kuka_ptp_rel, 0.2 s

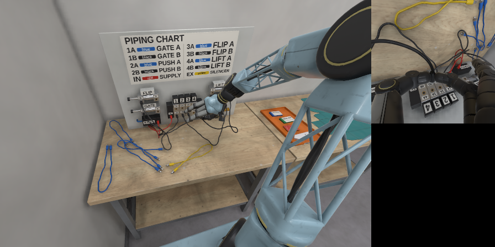R joints 63 21 49 115 21 37 -120, 674 -106 198, 38 37 -85, -2 92 39, 6, tips 0 -17 159, 30 94 177, 0 12 161, -30 94 177. Torso joints 468. Base. Head -16 40. Camera 22 180 749, 74 -21 -64, -28 -96 0

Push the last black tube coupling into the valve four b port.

PTP_REL {A1 -4.20, A2 5.24, A3 -2.80, A4 -1.05, A5 -3.14, A6 -4.23, A7 1.36}
GRIP(0.0)
